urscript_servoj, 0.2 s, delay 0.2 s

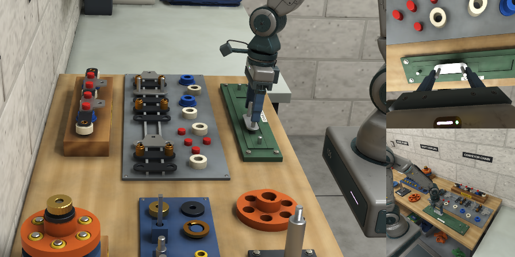R joints 33 8 5 139 6 30 -33, 354 -138 52, 7 3 -100, 1 -100 -3, 72. Torso joints 516. Base. Camera 643 1259 698, -9 -89 -44, -100 8 5
servoj([0.5704, 0.1437, 0.0925, 2.4274, 0.0993, 0.5215, -0.5682])
rq_move(87)
set_torso([0.516])
set_base([0.000, 0.000, 0.0000])

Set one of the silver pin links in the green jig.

servoj([0.5899, 0.1453, 0.0955, 2.4550, 0.1335, 0.4798, -0.6167])
rq_move(110)
